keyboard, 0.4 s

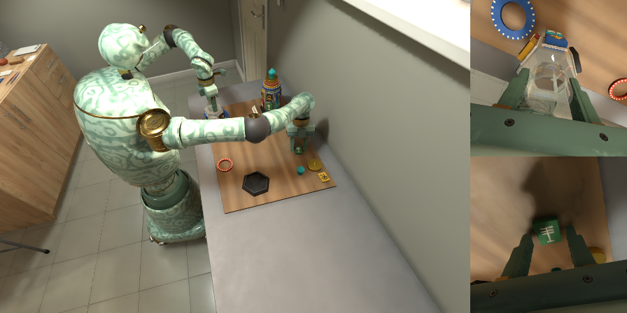R 206 758 627, -1 95 -31, 100 0 -4, 45. L -172 619 805, 0 100 0, 42 0 -91, 52. Base. Camera 787, -8 78 62, 99 11 0

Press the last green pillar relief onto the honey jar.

R> f1 x40 L> x10
